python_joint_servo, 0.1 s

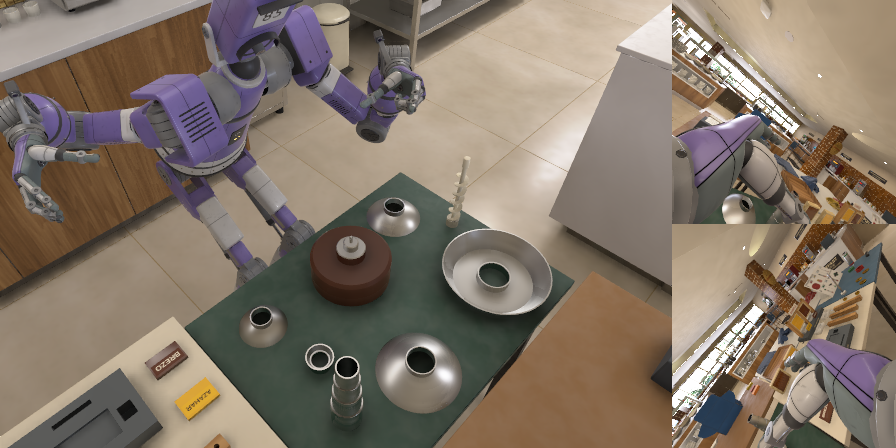R joints -34 16 122 133 123 -57 74, 189 -464 396, 91 39 -16, 37 -92 -13, 96, tips 15 -12 123, 21 106 124, 4 106 125, -13 107 122. L joints 66 26 4 137 -113 64 -106, 469 75 385, 11 -99 -11, -96 -8 -29, 72, tips 15 12 123, 15 -105 124, 6 -44 75, -10 -40 66. Torso joints 297. Base. Camera 946 -652 977, -44 51 -74, 77 64 -1
right.servo_j([-0.586, 0.285, 2.132, 2.314, 2.142, -0.991, 1.290])
right.gripper.move(0.096)
right.move_thumb(0.015, -0.012, 0.123)
right.move_index(0.021, 0.106, 0.124)
right.move_middle(0.004, 0.106, 0.125)
right.move_ring(-0.013, 0.107, 0.122)
left.servo_j([1.145, 0.459, 0.068, 2.392, -1.971, 1.111, -1.858])
left.gripper.move(0.072)
left.move_thumb(0.015, 0.012, 0.123)
left.move_index(0.015, -0.105, 0.124)
left.move_middle(0.006, -0.044, 0.075)
left.move_ring(-0.010, -0.040, 0.066)
torso.move(0.297)
base.move(0.000, 0.000, 0.000)

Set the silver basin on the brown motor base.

right.servo_j([-0.579, 0.323, 2.102, 2.313, 2.130, -0.982, 1.264])
left.move_index(0.015, -0.106, 0.124)
